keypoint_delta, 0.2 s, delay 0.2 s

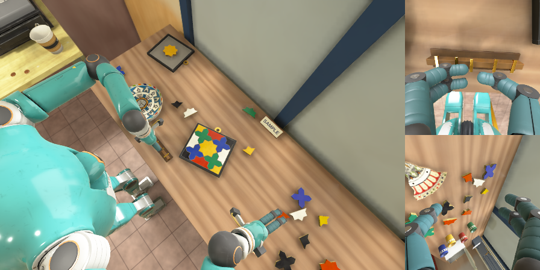R 187 639 -84, 64 76 8, 57 -55 61, 96, tips 0 -59 145, 12 58 146, -12 51 146. L -230 770 232, 0 100 -1, 65 -1 -76, 13, tips 0 16 130, 12 -14 131, -12 -14 130. Base. Camera 1636, -2 94 33, 100 3 0

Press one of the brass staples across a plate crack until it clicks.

R500500500503497503498502497t500500500i500500500m500500500 L501524504504499497498499504t500500500i500500500m500500500
